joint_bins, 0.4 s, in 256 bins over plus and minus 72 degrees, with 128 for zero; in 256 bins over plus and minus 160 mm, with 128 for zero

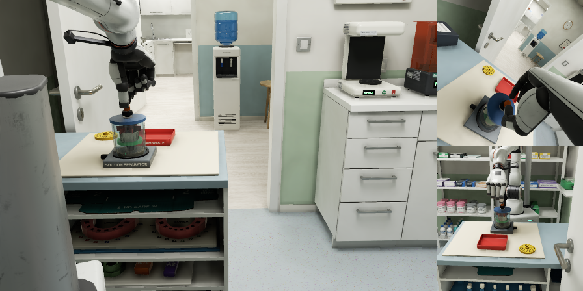R joints 32 -12 115 7 44 -38, 534 -216 168, 8 -2 -100, 96 -27 8, 8, tips 24 46 155, 25 88 157, 9 62 105, -14 57 94, -30 55 85. Torso joints 426. Base. Camera -517 -143 397, 90 -29 -32, -31 -95 -1

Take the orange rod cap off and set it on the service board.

128 128 130 130 126 127 15 128 128 128 128 128 128 128 128 128 128 128 128 128 128 128 128 128 128 128
